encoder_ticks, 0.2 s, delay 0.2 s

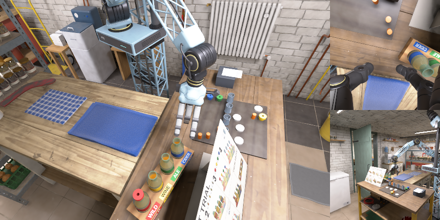R joints -66 48 11 83 -17 56 54, 311 708 171, 7 -11 -99, 87 50 0, 51, tips 0 -38 176, 30 123 159, 0 36 178, -30 125 157. Torso joints 647. Base. Camera 742 1009 776, -47 -48 -74, -65 76 -8
1300,2593,2170,2995,1859,2682,2660,51,0,-38,176,30,123,159,0,36,178,-30,125,157,647,0,0,2048

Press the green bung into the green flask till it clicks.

1229,2565,2153,3084,1931,2584,2870,51,0,-39,176,30,125,156,0,36,178,-30,124,157,647,0,0,2048
